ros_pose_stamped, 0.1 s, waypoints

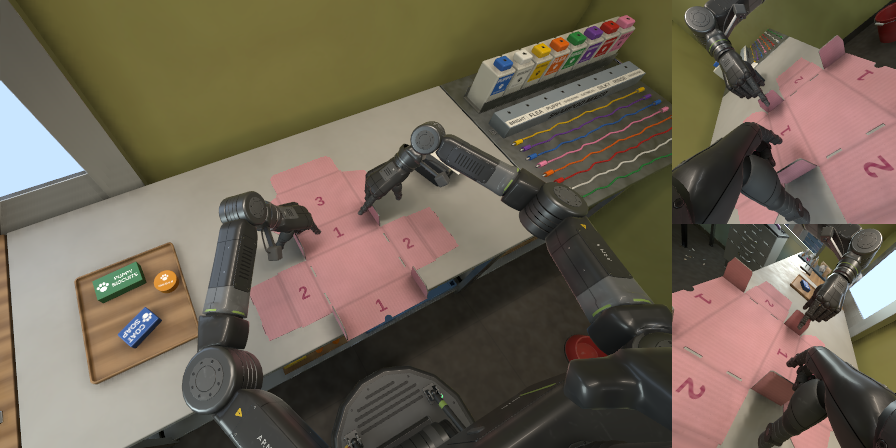R 591 -125 71, 0 -1 -100, 3 100 -1, 71, tips 15 -12 123, 15 104 124, 6 43 74, -10 40 66, -22 39 60. L 589 113 71, 0 0 -100, -4 100 0, 70, tips 15 12 123, 15 -101 125, 6 -44 75, -10 -40 66, -21 -39 60. Base. Camera 204 241 859, 42 -26 -87, -46 -89 4
right_pose: {position: {x: 0.5907, y: -0.1253, z: 0.0713}, orientation: {x: -0.016, y: -1.000, z: 0.004, w: 0.000}}
right_gripper: {position: 0.0708}
right_thumb: {thumb_x: 0.0151, thumb_y: -0.0122, thumb_z: 0.1230}
right_index: {index_x: 0.0149, index_y: 0.1038, index_z: 0.1243}
right_middle: {middle_x: 0.0062, middle_y: 0.0434, middle_z: 0.0743}
right_ring: {ring_x: -0.0101, ring_y: 0.0398, ring_z: 0.0661}
right_little: {little_x: -0.0216, little_y: 0.0390, little_z: 0.0600}
left_pose: {position: {x: 0.5886, y: 0.1126, z: 0.0710}, orientation: {x: -0.019, y: 1.000, z: 0.002, w: 0.002}}
left_gripper: {position: 0.0698}
left_thumb: {thumb_x: 0.0151, thumb_y: 0.0123, thumb_z: 0.1230}
left_index: {index_x: 0.0155, index_y: -0.1014, index_z: 0.1251}
left_middle: {middle_x: 0.0062, middle_y: -0.0436, middle_z: 0.0745}
left_ring: {ring_x: -0.0100, ring_y: -0.0401, ring_z: 0.0662}
left_little: {little_x: -0.0214, little_y: -0.0392, little_z: 0.0599}
base: {forward: 0.0000, left: 0.0000, turn_left: 0.000}

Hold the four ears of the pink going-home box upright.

right_pose: {position: {x: 0.5970, y: -0.1204, z: 0.0698}, orientation: {x: -0.016, y: -1.000, z: 0.004, w: 0.000}}
right_gripper: {position: 0.0509}
right_thumb: {thumb_x: 0.0152, thumb_y: 0.0043, thumb_z: 0.1244}
right_index: {index_x: 0.0149, index_y: 0.0916, index_z: 0.1257}
right_middle: {middle_x: 0.0061, middle_y: 0.0437, middle_z: 0.0744}
right_ring: {ring_x: -0.0101, ring_y: 0.0399, ring_z: 0.0661}
right_little: {little_x: -0.0209, little_y: 0.0380, little_z: 0.0614}
left_pose: {position: {x: 0.5334, y: 0.1015, z: 0.0715}, orientation: {x: -0.019, y: 1.000, z: 0.003, w: 0.002}}
left_gripper: {position: 0.0701}
left_thumb: {thumb_x: 0.0151, thumb_y: 0.0120, thumb_z: 0.1231}
left_index: {index_x: 0.0153, index_y: -0.1063, index_z: 0.1234}
left_middle: {middle_x: 0.0062, middle_y: -0.0436, middle_z: 0.0744}
left_ring: {ring_x: -0.0101, ring_y: -0.0404, ring_z: 0.0660}
left_little: {little_x: -0.0206, little_y: -0.0394, little_z: 0.0594}
base: {forward: 0.0001, left: -0.0001, turn_left: 0.000}
